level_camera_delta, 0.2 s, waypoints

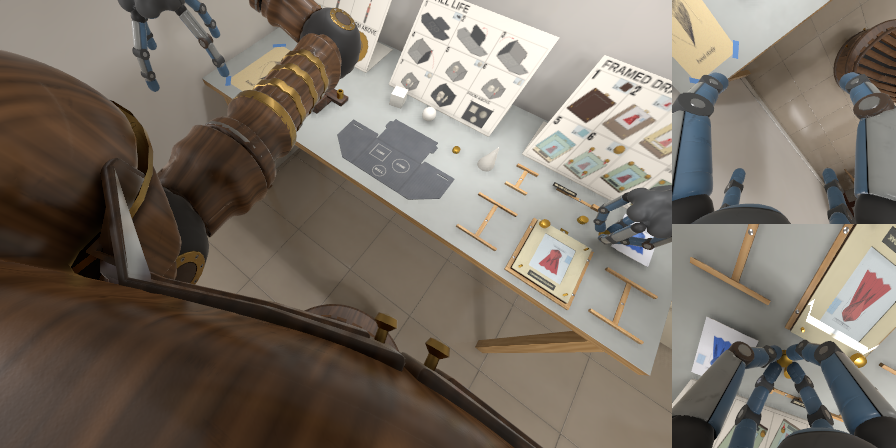R 725 670 290, 1 100 1, -57 0 82, 18, tips 0 -17 179, 18 0 178, 0 20 179, -19 0 179. L -359 417 642, 0 100 0, 89 0 -45, 195, tips 0 110 179, 110 0 179, 0 -110 179, -110 0 179. Base. Camera 735, 0 90 43, 100 0 0

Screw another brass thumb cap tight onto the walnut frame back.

R435495428499369500485t500512493i485502491m499483490r517499490 L500500500500500500500 B500500501
